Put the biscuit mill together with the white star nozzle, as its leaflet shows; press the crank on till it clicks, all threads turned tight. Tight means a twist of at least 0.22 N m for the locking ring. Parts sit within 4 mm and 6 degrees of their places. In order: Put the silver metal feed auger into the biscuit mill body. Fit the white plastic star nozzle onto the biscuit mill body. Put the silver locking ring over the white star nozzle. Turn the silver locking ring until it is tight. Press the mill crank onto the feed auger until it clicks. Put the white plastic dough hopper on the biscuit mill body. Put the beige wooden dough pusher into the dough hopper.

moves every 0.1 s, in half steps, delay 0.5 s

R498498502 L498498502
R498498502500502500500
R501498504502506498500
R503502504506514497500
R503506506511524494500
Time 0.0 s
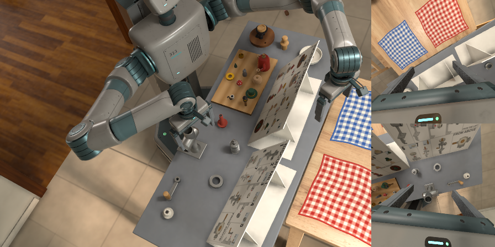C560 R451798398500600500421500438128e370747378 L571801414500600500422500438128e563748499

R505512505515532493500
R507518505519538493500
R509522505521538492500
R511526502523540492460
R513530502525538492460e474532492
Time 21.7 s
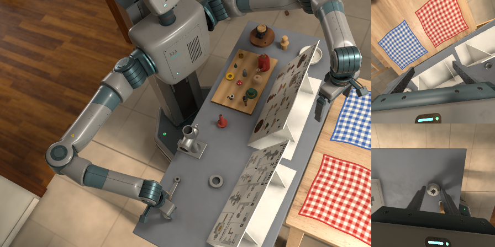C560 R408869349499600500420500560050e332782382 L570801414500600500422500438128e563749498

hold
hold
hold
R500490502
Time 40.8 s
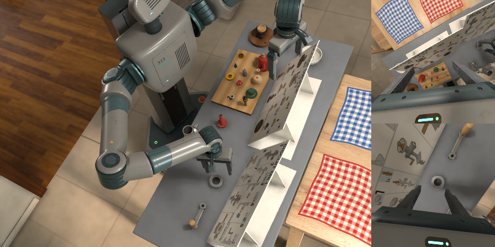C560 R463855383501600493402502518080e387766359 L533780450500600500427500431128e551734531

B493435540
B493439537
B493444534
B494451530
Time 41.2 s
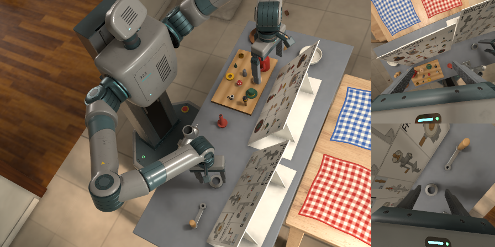C560 R456855374501600493400502506080e384766341 L518780448500600500436500423128e527734531

B495459525
B496468519
B497478514
B498488508
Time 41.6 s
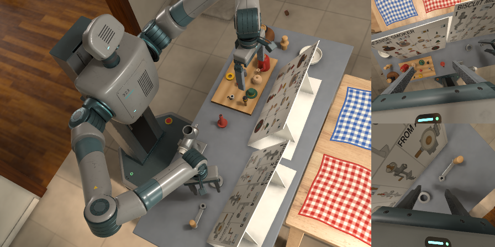C560 R450856363502600494400502495080e382766323 L503780444500600500446500416128e502734528

hold
hold
hold
hold
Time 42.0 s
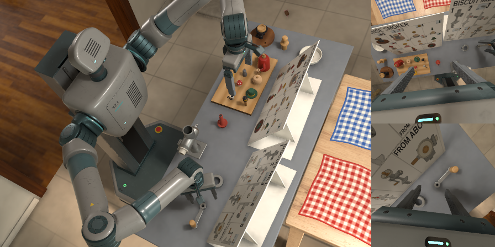C560 R447856357503600494401502488080e382766310 L494780441500600500451500413128e486734524

hold
R502500510500496500500
R508500523500492500500
R520504545502486502500
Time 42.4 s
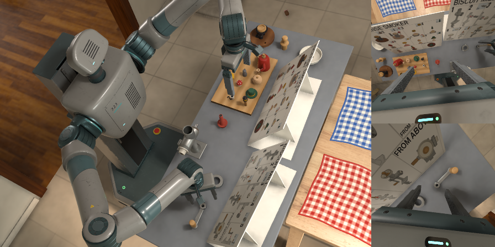C560 R448855357503600494401502487080e383766308 L494781442500600500452500412128e483734524

R531510562505480503500
R538514579505474503500
R541516586505472503500e577514544
R536516581507474503500e571512545
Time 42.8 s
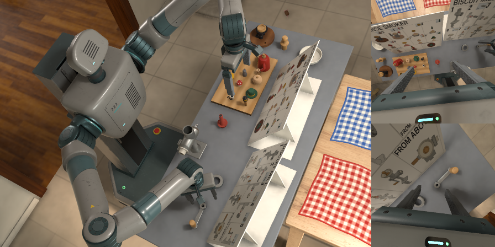C560 R448856357503600494401502485080e383766308 L493780441500600500452500412128e483734524

R530514568507478503500
R518518544506484501500
R508520523
R501518508
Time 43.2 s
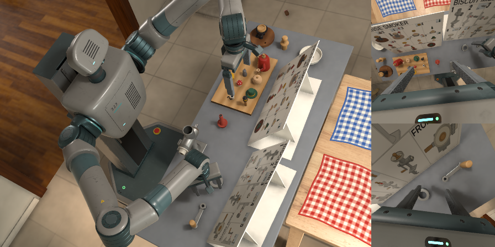C560 R453858368501600496404500473080e392767313 L494781442500600500452500412128e483734524

R498514502
R498508500500500500500
hold
hold
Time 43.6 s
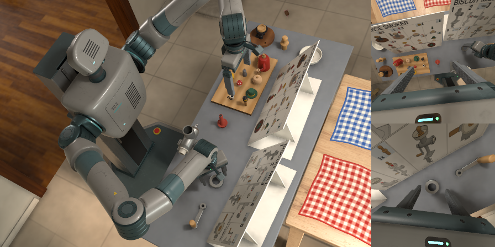C560 R458861379500600500408500461080e402769320 L494781442500600500452500412128e483734524

hold
hold
hold
R498498498
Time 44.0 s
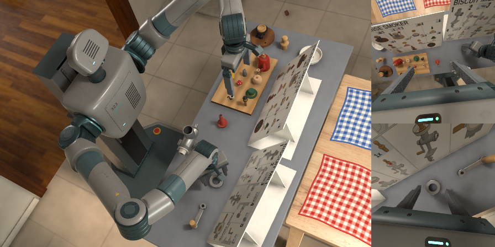C560 R459863380500600500408500460080e404771320 L494781442500600500452500412128e483734524

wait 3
R498516502
R498536502
R498550502
R498548500
R498536500
R498522500
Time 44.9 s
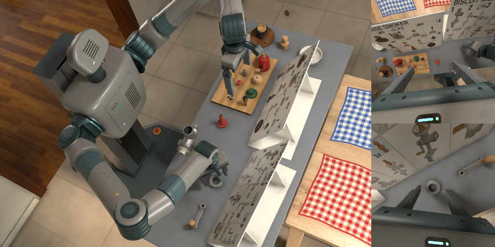C560 R459864380500600500408500460080e403771320 L494781442500600500452500412128e483734524

R498510502
hold
R498500500
hold
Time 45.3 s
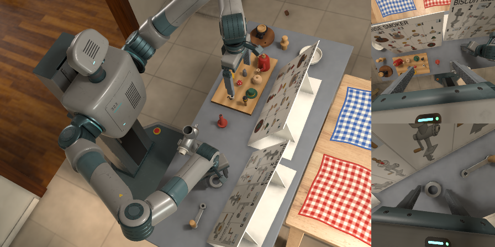C560 R459871380500600500408500460080e405776320 L494781442500600500452500412128e483734524

R498498500500500500460
R498498500500500500460
R498498500500500500460
R498498500500500500490
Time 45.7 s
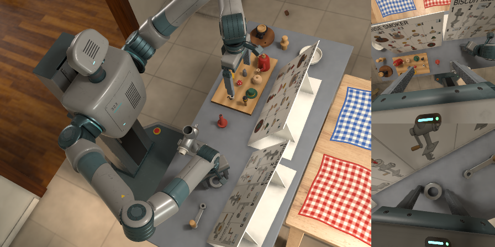C560 R459874380500600500408500460080e406778320 L494781442500600500452500412128e483734524

R498498500500500500490
R498498500500500500490
hold
hold
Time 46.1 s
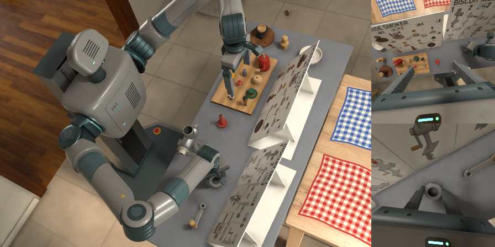C560 R459874380500600500408500460057e406778320 L494781442500600500452500412128e483734524

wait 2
R498490500
R498482500
R498468500
R498460500502500498500
R501462504513500492500e470488479
R501472508524500488500
R502480510533502482500
R502482510539502481500
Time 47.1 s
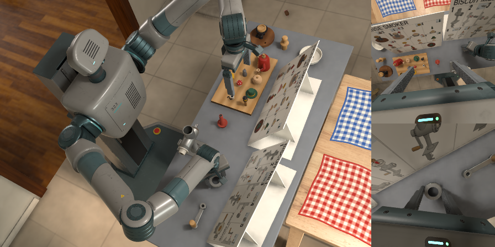C560 R459872380500600500408500460057e405777320 L494781442500600500452500412128e483734524

R502480512541504479500
R502478512541504479500
R500474512541506477500
R498472511541506477500
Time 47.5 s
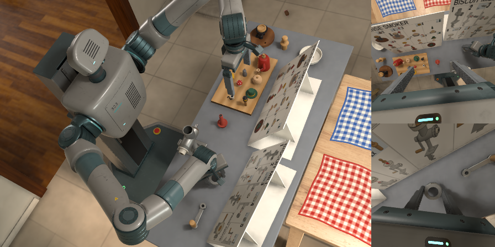C560 R459867381503600506408506460057e401775317 L494781442500600500452500412128e483734524

R493472509539506477500e412548460
R489472508539504477500e415546466
R487472508538504475500
R485472507538502473500
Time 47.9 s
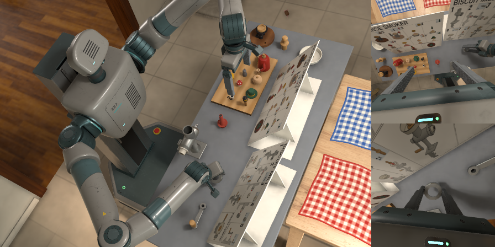C560 R460863383517593532410528467057e387782307 L494781442500600500452500412128e483734524

R479472508538502471500
R477470506536502472500
R470472505536500472500
R468472505536500472500
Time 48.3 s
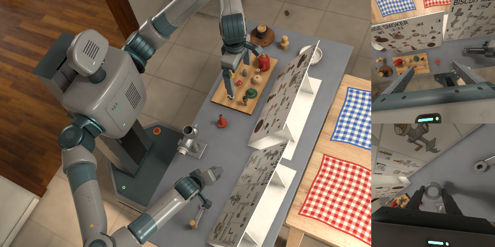C560 R459859384531580552414547479057e372791300 L494780442500600500452500412128e483734524

R462474505536500472500
R457474507536498472500
R447476511534498472500e415574515
R440478516531496470500e418568518
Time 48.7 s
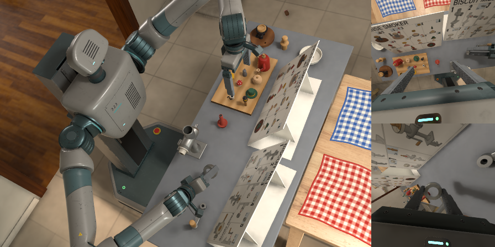C560 R455854385544560567424564493057e356801296 L493781441500600500452500412128e483734524

R426476527529494471500e417564523
R413476537529490471500e419562526
R410478544526488473500e427556527
R416480545521488478500e438554529
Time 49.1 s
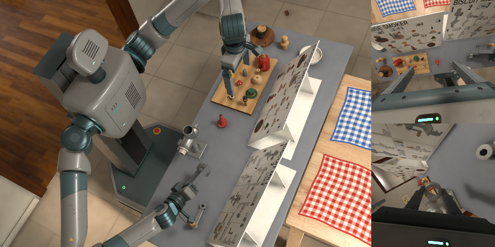C560 R449850386551536578436576507057e340813296 L493780441500600500452500412128e483734524

R440484541513490483500e460548525
R466490536508492490500e485540519
R487494529503494493500e506528511
R499498520502496498500
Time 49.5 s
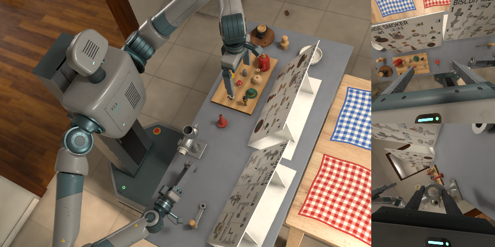C560 R435846390553512584449584520057e325824300 L493780441500600500452500412128e483734524

R502498514
hold
hold
hold
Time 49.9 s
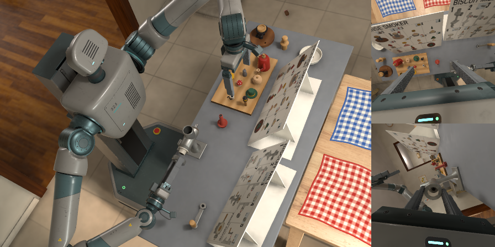C560 R426844397549501587456586524057e316832304 L493780441500600500452500412128e483734523

hold
hold
hold
hold
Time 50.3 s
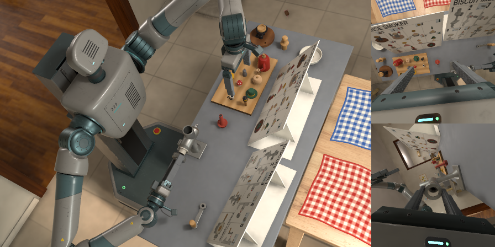C560 R426844399547500588456586524057e317834305 L493781441500600500452500412128e483734523

R504500511
R510500521
R515500530
R516500532498502500500
R514500532
R513498526
R510498521
R506498513
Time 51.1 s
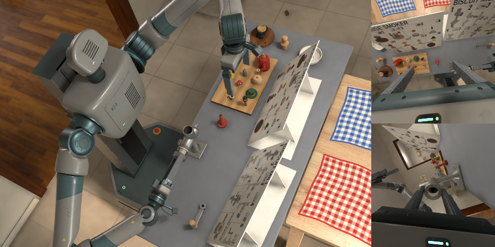C560 R427844401547500588456587524057e319835305 L493780441500600500452500412128e483734523

hold
hold
hold
R499500508512498522500
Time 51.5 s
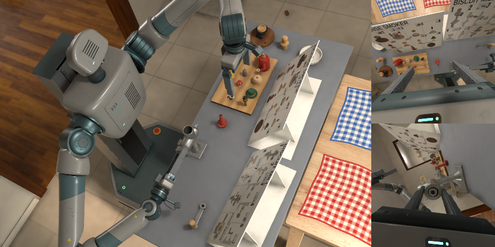C560 R430844406548500588456587524057e323837305 L493781441500600500452500412128e483734523

R499500508527498548500
R501500508542498578500e522472484
R501500508551500597500e525462481
R501498508557500608500e525460481
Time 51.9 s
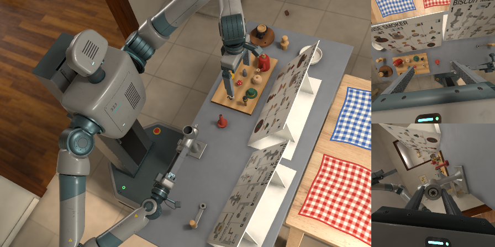C560 R430844406548500588456587524057e324838305 L493780441500600500452500412128e483734523

R501498508560500613500e526462483
R501498508562500613500e526464485
R501498508562500613500e528464487
R501498508562500613500e528464487
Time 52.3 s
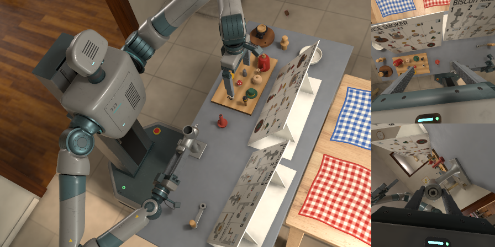C560 R430844406548500588432563537057e326836304 L493780441500600500452500412128e483734523

R503498508562500613500
R503498508562500613500
R503498508562500613500
R503498508562500613500
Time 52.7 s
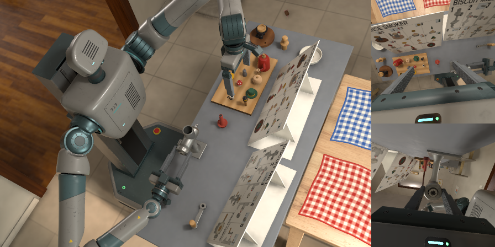C560 R430844406548500588412491548057e329829301 L493780441500600500452500412128e483734523

R503498508562500613500e531468493
R505500505562500613500e533462490
R505500505562500613500
R505500505562500613500
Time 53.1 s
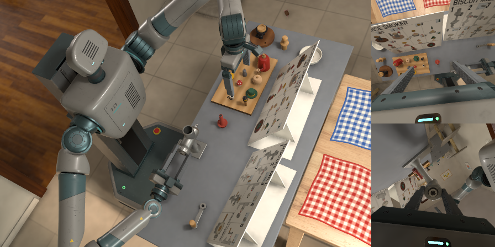C560 R430844407548500588437430534057e332822299 L493780441500600500452500412128e483734523

R505500505560500613500
R505500505560500613500
R503502506560500613500e538460495
R503502506560500613500
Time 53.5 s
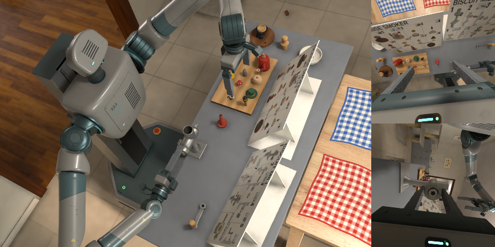C560 R430844407548500588508400495057e336816297 L493780441500600500452500412128e483734523

R503502506561500615500
R503502506561500615500e542456499
R503502506561500615500
R503502506560500613500
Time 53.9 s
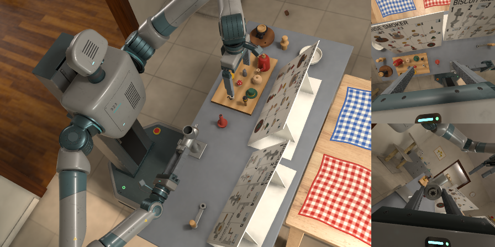C560 R430843407548499588567436463057e340810296 L493780441500600500452500412128e483734523

R503502506560500609500
R501502506551500595500
R501502506539498572500e521488503
R501502506524498545500
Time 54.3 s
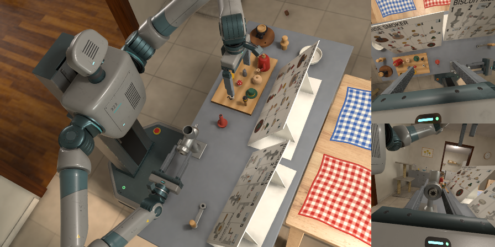C560 R430843407548499588587509452057e345803295 L493781441500600500452500412128e483734523

hold
hold
R501502506500500502500
hold
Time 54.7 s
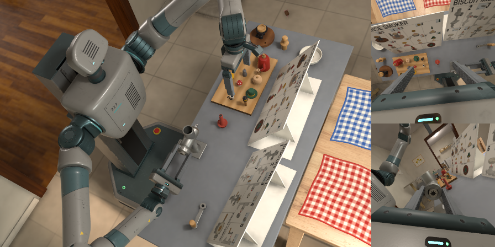C560 R431843407549500587561572466057e351796295 L493780441500600500452500412128e483734523

hold
R501502506500500500512
hold
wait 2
R498498500497500496500
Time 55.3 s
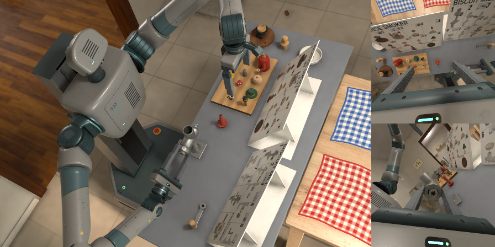C560 R431844407548500588550582472057e352795295 L493780441500600500452500412128e483734524

R498498500488500478500e479524497
R498498502474500454500e461548499
R498498500458500424500
R498496500447500404500
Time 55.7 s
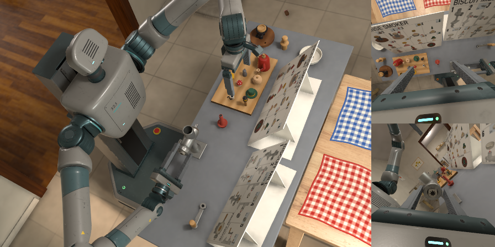C560 R431844407548500588550582472069e352796295 L494781442500600500452500412128e483734524

R500500500441500394500
R500500500440500391500
R500500500440500391500
R498498500440500389500
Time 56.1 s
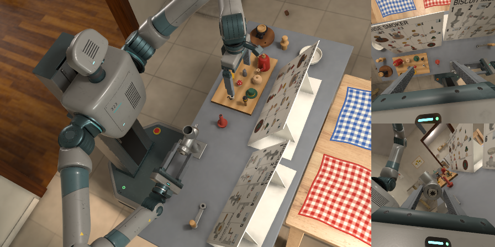C560 R431844408548500588559573467069e349800295 L494781442500600500452500412128e483734524

R498498502440500389500
R498498502440502389500
R498498502440502391500e481534507
R498498502440500391500
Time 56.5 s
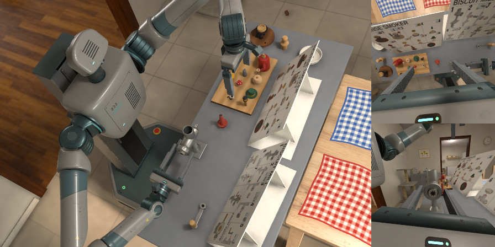C560 R431844407548500588587512453069e342808296 L493780442500600500452500412128e483734524

R498498500438500389500
R498500500438500389500
R498500500440500389500
R498498502440500391500
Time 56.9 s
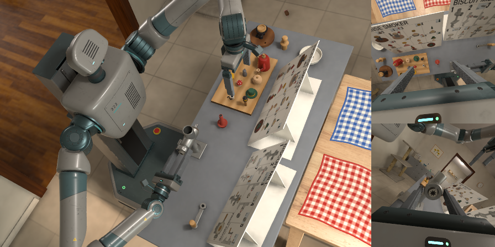C560 R431844407548500588569438462069e337815297 L493780441500600500452500412128e483734524

R500498502440500391500
R498498502440500391500e484534513
R498500502440500389500
R498498502440500389500
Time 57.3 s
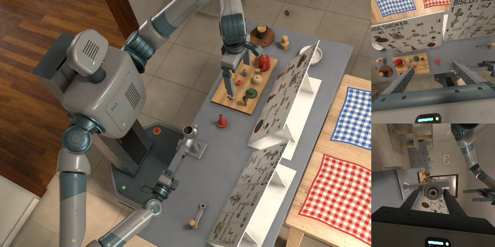C560 R431844407548500588511401494069e334821298 L494781441500600500452500412128e483734523

R498498502440500389500
R500498502440500391500e487538517
R500500502440500391500
R500500502439500391500
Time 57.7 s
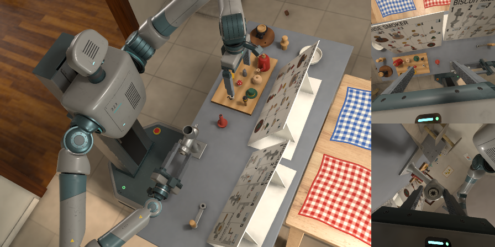C560 R431844407547500588447420529069e330827300 L493780441500600500452500412128e483734523

R498500500438500389500
R498498502440500389500e488542522
R498498502440500389500
R500498502441500393500
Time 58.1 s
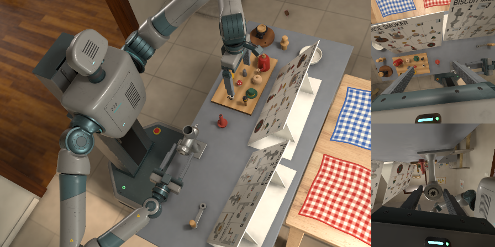C560 R431844407548500588413486547069e327834303 L493780441500600500452500412128e483734524

R498498502450500409500
R498498500461500430500
R498498498477500459500
R498498498491500481500
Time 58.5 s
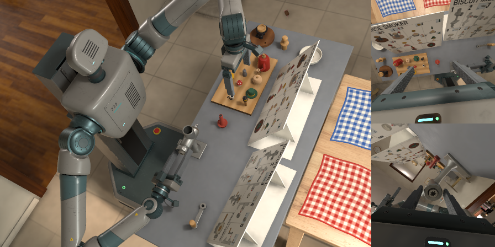C560 R431844407548501588429560538069e324841307 L493781442500600500452500412128e483734524

hold
R498500500500498500500
hold
R498498500500500500460
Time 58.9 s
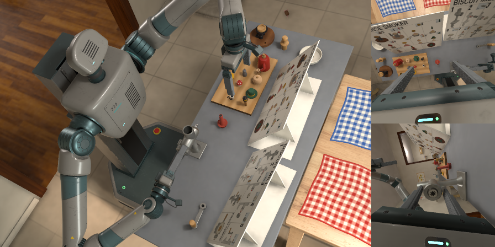C560 R431844407548500588477596512069e322849311 L493781442500600500452500412128e483734523

R498498502500500500460
R498498502500500500460
R498500502500500500490
R498500502503500504490
